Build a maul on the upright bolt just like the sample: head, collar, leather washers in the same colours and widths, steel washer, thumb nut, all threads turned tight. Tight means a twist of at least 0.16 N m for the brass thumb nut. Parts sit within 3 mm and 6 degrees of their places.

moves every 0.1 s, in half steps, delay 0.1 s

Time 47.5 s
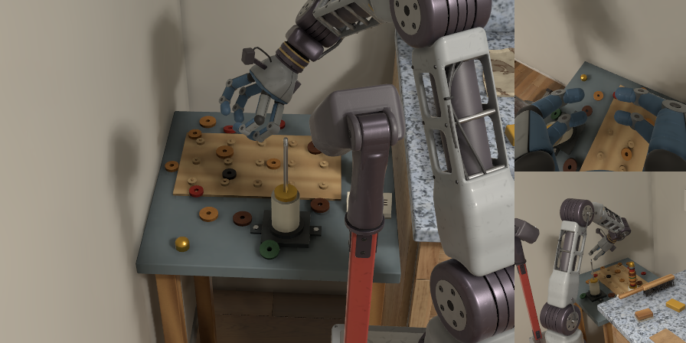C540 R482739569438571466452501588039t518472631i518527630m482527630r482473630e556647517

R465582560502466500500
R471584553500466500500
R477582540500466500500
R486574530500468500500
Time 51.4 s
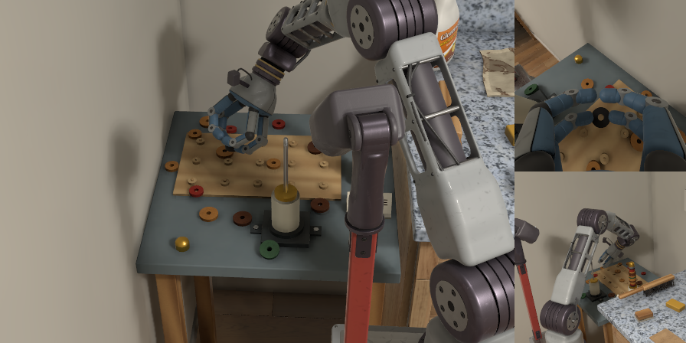C540 R478753575447571454434499575003t518489628i518507627m482519631r482482630e546662534

R533418441498528500500
R536424436500528500500
R539428432500528500500
R539432429500528500500
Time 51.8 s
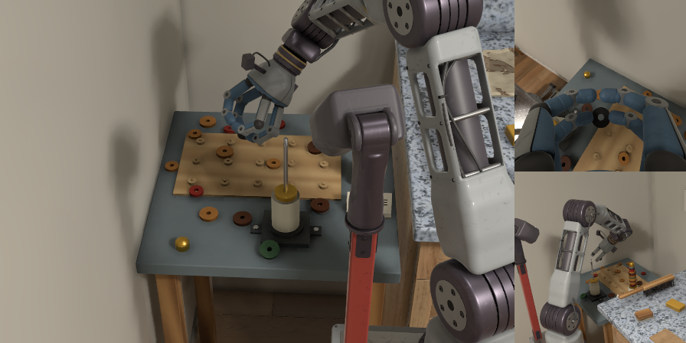C540 R485737563438571466451499587003t518489628i518507627m482519631r482482630e557645514

R540434427498528500500
R540440427500526500500
R536450434500520500500
R530464445500512500500
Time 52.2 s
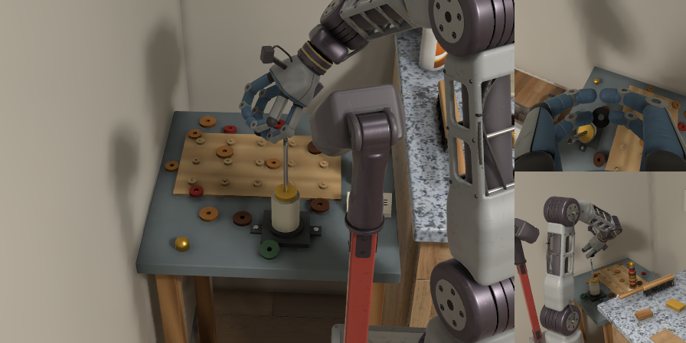C540 R494723547432571479470499595003t518489628i518507627m482519631r482482630e571633485

R522480462
R513490476
hold
hold
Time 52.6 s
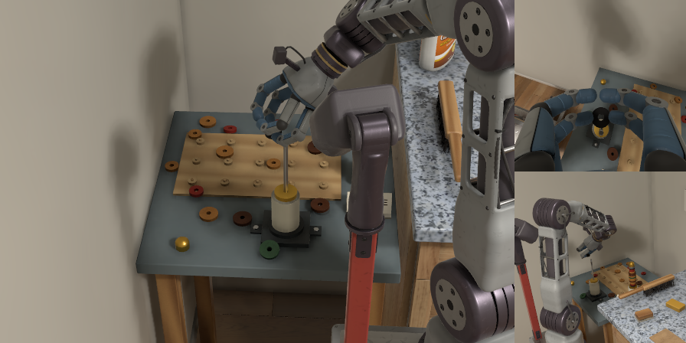C540 R497720542432571480472499596003t518489628i518507627m482519631r482482630e574632478

hold
hold
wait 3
R513500505
R525500509
